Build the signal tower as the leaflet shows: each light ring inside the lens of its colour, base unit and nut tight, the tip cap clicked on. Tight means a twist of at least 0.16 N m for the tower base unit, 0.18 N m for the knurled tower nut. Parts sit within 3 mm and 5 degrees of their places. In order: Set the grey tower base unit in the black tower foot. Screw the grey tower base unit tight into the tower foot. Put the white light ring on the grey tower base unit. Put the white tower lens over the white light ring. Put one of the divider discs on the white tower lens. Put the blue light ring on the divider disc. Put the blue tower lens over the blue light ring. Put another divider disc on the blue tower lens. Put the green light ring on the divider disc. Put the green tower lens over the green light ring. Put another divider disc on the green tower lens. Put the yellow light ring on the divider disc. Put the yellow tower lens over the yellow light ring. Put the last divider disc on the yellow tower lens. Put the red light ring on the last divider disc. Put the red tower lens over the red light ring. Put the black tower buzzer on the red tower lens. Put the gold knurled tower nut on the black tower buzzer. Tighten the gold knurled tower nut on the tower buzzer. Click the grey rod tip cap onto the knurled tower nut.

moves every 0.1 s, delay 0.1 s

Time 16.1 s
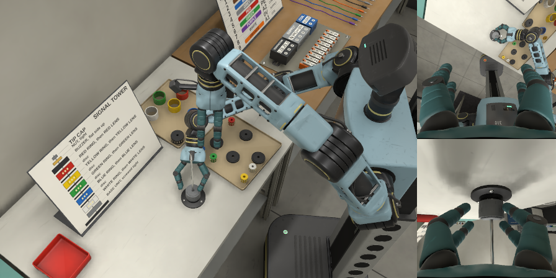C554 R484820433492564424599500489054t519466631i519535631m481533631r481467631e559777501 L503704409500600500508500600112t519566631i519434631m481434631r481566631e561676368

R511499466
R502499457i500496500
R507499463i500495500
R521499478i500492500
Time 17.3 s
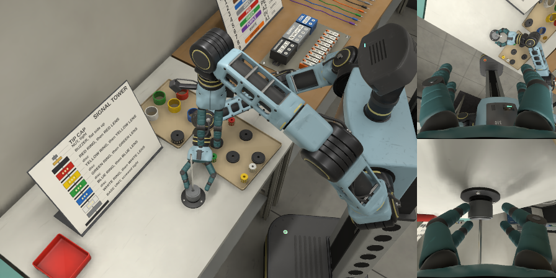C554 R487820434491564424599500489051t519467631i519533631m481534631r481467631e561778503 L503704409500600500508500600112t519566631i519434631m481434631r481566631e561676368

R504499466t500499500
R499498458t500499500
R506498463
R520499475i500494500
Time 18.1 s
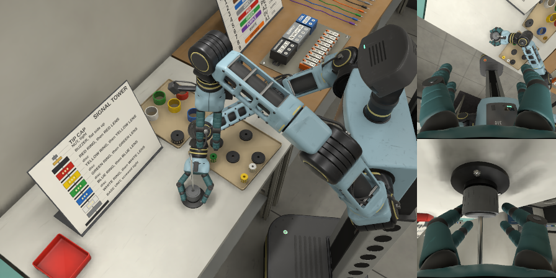C554 R490820424491565424599501489054t518463631i519533631m481534631r481467631e563780504 L502704409501600500508500600112t519566631i519434631m481434631r481566631e561676367

R501500528t500504500
R464499518t500506500
R461499501t500505500
R487499482t500501500
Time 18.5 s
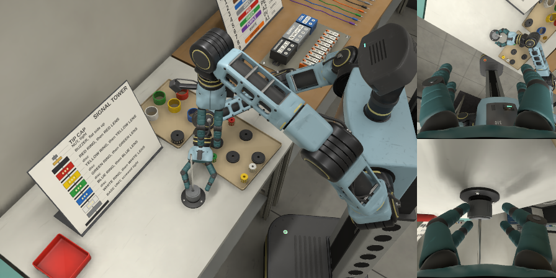C554 R487820434491564424599500489052t519466631i519534631m481534631r481467631e561778504 L503703409500600500508500600112t519566631i519434631m481434631r481566631e561676368

R504499467
R500498459t500499500i500499500
R505498462e496502477
R519499474i500494500e508510495
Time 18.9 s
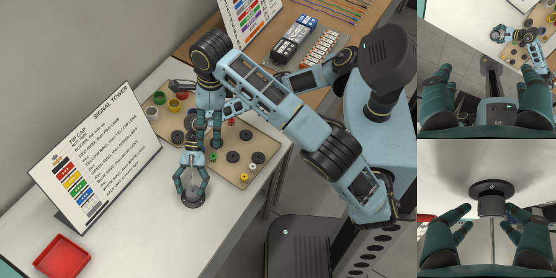C554 R486820425492564424599500489057t519467631i519540631m481534631r481467631e558778498 L503704410500600500508500600112t519566631i519434631m481434631r481566631e561676368

R522500499i500493500
R512499524i500497500
R514499537i500499500
R525499537i500501500
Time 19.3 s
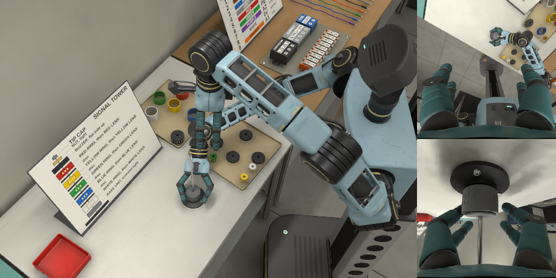C554 R490820424491565424599500489054t518463631i519533631m481534631r481467631e563781503 L502704408501600500508500600112t519566631i519434631m481434631r481566631e561676367

R505500529
R467500519t500506499
R460499502t500505500
R484498484t500501500
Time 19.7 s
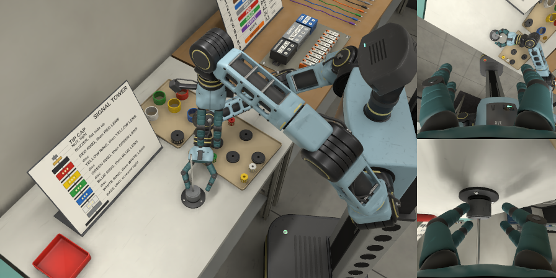C554 R488820433491564424599500489052t519466631i519534631m481534631r481467631e561778504 L503703410500600500508500600112t519566631i519434631m481434631r481566631e561676367

R503499468
R500498459t500499500
R504498462i500497500
R518499473i500494500
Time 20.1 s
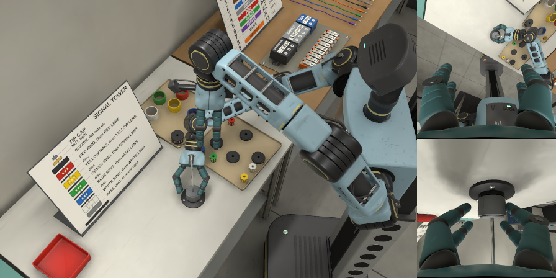C554 R486820425492564424599500489057t519466631i519540631m481534631r481467631e559778498 L503704410500600500508500600112t519566631i519434631m481434631r481566631e561676368

R522500497i500493500
R513500522i500497500
R513499536i500499500
R525499537i500501500
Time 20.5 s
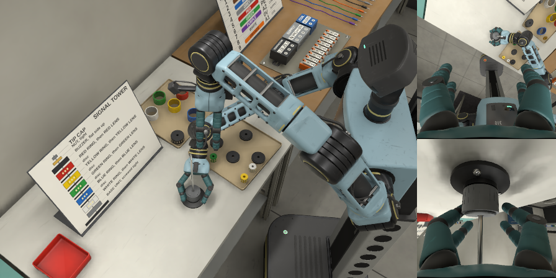C554 R490820424491565424599500489054t518463631i519533631m481534631r481467631e563780504 L502704409501600500508500600112t519566631i519434631m481434631r481566631e561676367

R508499529t500504500
R470499520t500506500
R459499504t500506500
R482499487t500501500
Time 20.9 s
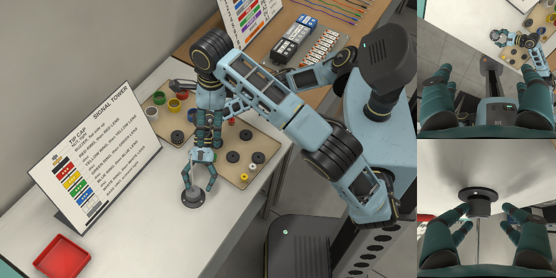C554 R488820433491564424599500489052t518466631i519534631m481534631r481467631e561778505 L503704409500600500508500600112t519566631i519434631m481434631r481566631e561676367

R508500479e502505493
R516498484t500499500e508509500
R511498491i500498500
Ri500498500
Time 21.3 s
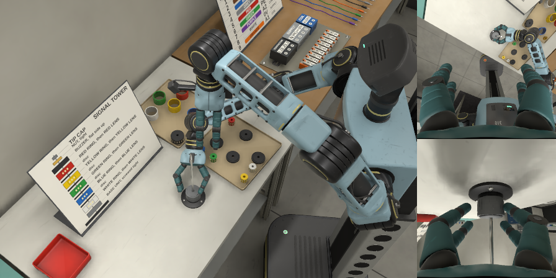C554 R488820429491564424599500489053t518466631i519535631m481534631r481467631e562779503 L503704409501600500508500600112t519566631i519434631m481434631r481566631e561676367

Ri500499500
hold
hold
R500499497
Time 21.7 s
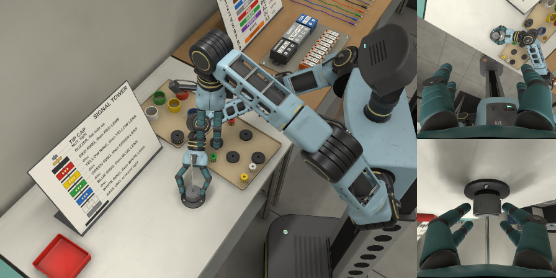C554 R488820428491564424599500489052t518466631i519534631m481534631r481467631e562780503 L502704409501600500508500600112t519566631i519434631m481434631r481566631e561676368

R491500485
R485500472
R500500471
R519499481
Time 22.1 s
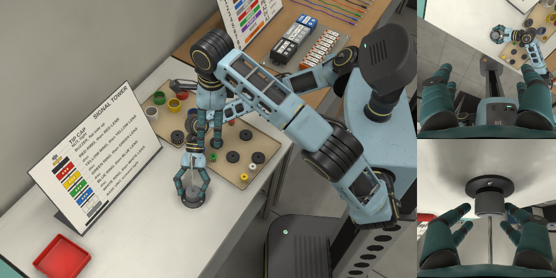C554 R485820423492564424599500489056t518466631i519539631m481534631r481467631e558778497 L503704409500600500508500600112t519566631i519434631m481434631r481566631e561676368

R521500506i500495500
R512499528i500498500
R517499537
R524499535
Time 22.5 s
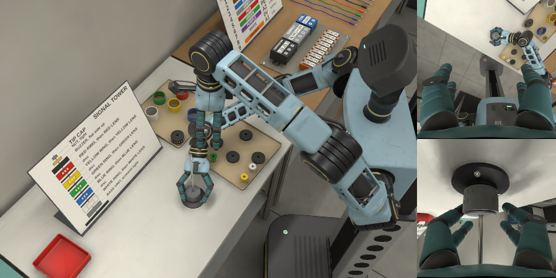C554 R490820425491565424599501489054t518463632i519534631m481534631r481467631e563780504 L503704409501600500508500600112t519566631i519434631m481434631r481566631e561676367

R499500527t500504499
R463500517t500507499
R461499500
R488499482t500501500
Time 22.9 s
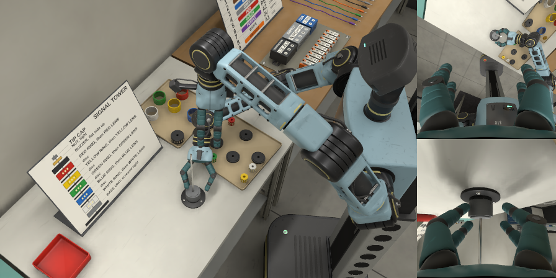C554 R487820434491564424599500489051t518467631i519534631m481534631r481467631e560778504 L503704409500600500508500600112t519566631i519434631m481434631r481566631e561676368

R504499467t500499500
R500498459
R505498462
R519499474i500493499
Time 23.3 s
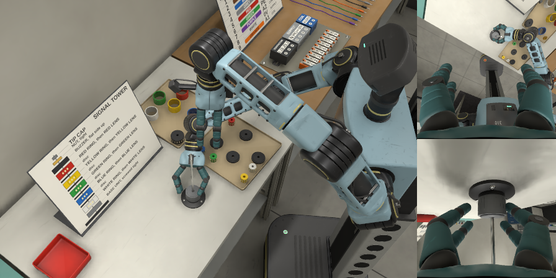C554 R485820425492564424599500489058t518466631i519540631m481534631r481467631e558777498 L503704410500600500508500600112t519566631i519434631m481434631r481566631e561676368

R522500499i500492499
R512499524i500498499
R514499536i500500501e516506525
R525499536t500502500
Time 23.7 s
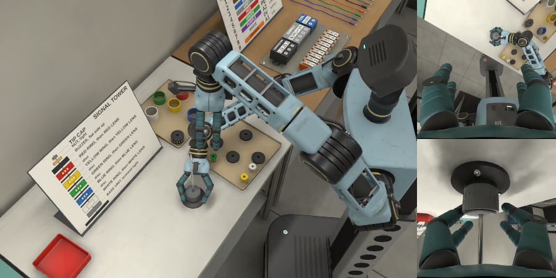C554 R490820424491564424599500489054t518463631i519533630m481534631r481467631e562780504 L502704409501600500508500600112t519566631i519434631m481434631r481566631e561676367

R506500528t500504500
R468499520t500506500
R459499504t500506500
R483499486t500501500
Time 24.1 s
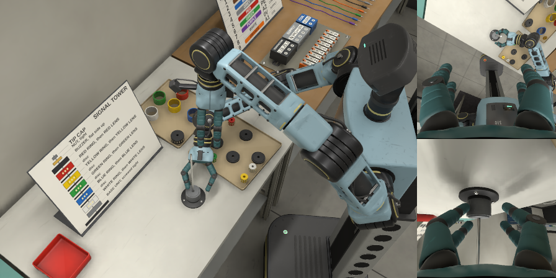C554 R488820434491564424599500489051t518466631i519534632m481534631r481467631e561778504 L503704409500600500508500600112t519566631i519434631m481434631r481566631e561676368

R503499470t500499500i500500499
R500498459
R503498458
R516499466
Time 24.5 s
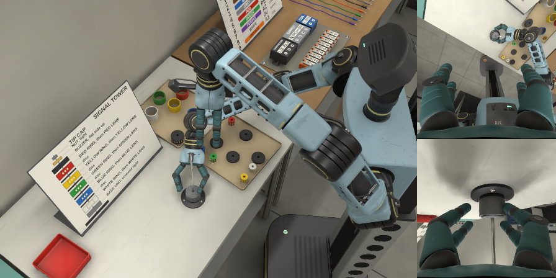C554 R486820426492564424599500490058t518466631i519540630m481534631r481467631e558777499 L503704410500600500508500600112t519566631i519434631m481434631r481566631e561676368

R522501491i500492500
R513500519
R502498535i500499500
R497499535
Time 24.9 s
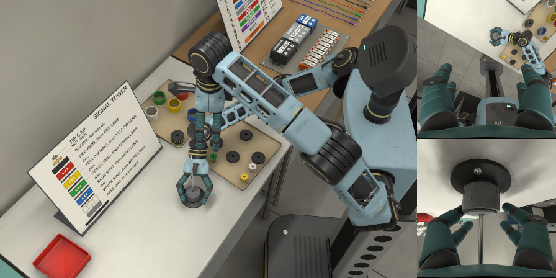C554 R489821423491565424599500489053t518464631i519533631m481534631r481467631e562779503 L502704408501600500508500600112t519566631i519434631m481434631r481566631e561676367

R498499524
R500499512
hold
hold
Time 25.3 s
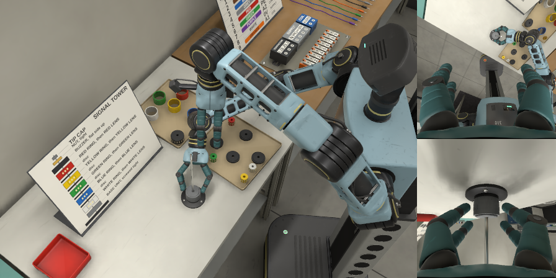C554 R489820431491564424599500489052t518466631i519533631m481534631r481467631e563779506 L503704409501600500508500600112t519566631i519434631m481434631r481566631e561676368

hold
R501499499t500499500i500502500m500502500r500498500
R500499494t500497500i500504500m500504500r500496500
R500499488
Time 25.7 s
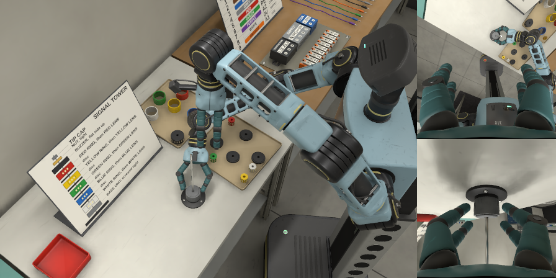C554 R489820431491564424599500489054t518465631i519535631m481535631r481465631e563779506 L503704409501600500508500600112t519566631i519434631m481434631r481566631e561676368

R499499484
R499499484
R500499488
hold
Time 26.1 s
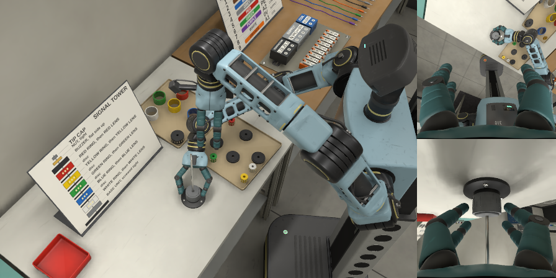C554 R488820426492564424599500489058t518463631i519537631m481537631r481463631e561779503 L502704409501600500508500600112t519566631i519434631m481434631r481566631e561676368

hold
hold
hold
Rt500512500i500488500m500488500r500512500
hold
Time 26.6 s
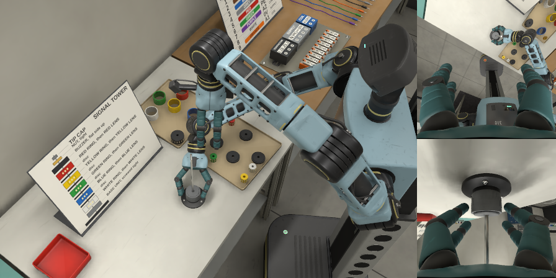C554 R488820426491564424599500489058t518463631i519537631m481537631r481463631e561779503 L503704409501600500508500600112t519566631i519434631m481434631r481566631e561676368

Rt500512500i500488500m500488500r500512500
Rt500504499i500494499m500495499r500505499
Rt500512496i500479494m500484495r500516495
Rt500521493i500467488m500473489r500527489
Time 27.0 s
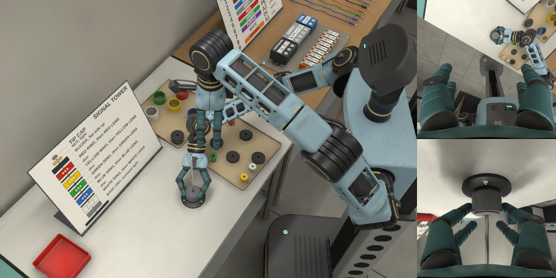C554 R488820426491564424599500489045t518470631i519531631m481525631r481475631e561779503 L502704409501600500508500600112t519566631i519434631m481434631r481566631e561676368

R501500500500503500500t500523492i500465486m500474488r500526488
R501500500500510500500t500527491i500461484m500480490r500520490
R501500500500518500500m500489495r500511495e515510510
R501500500500526500500
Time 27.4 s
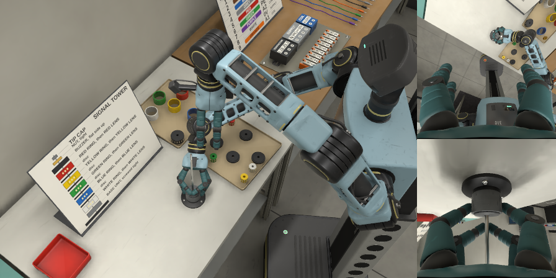C554 R488820426487564425599500484042t518472630i519530631m481506624r481494624e563780504 L502704409501600500508500600112t519566631i519434631m481434631r481566631e561676368

R501499500500528500500
R501499500500527500500
R501499500499521501500
hold
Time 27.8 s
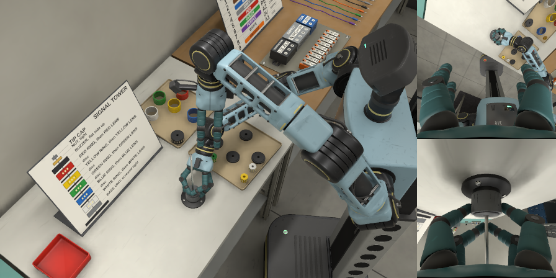C554 R488820426468565431590500457042t517471631i519528630m481506624r481494625e569783508 L503704409501600500508500600112t519566631i519434631m481434631r481566631e561676368

hold
Ri500464485m500489494r500511494
hold
R500499500500503500500
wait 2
R500498500t501522494i499472491m500492496r500508496
Rt500507499i500490499m500497499r500503499
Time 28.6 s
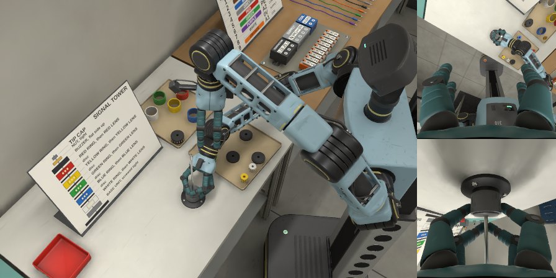C554 R488820426463564433588500452042t517470631i519528630m481506625r481494625e570784508 L503704409501600500508500600112t519566631i519434631m481434631r481566631e561676368

R500498501t500499500i500501500m500501500r500499500
R501497502t500497500i500503500m500503500r500497500
R506494509t500495499i500504499m500505500r500495500
R512491518t501488499i500511500m500523504r500477504
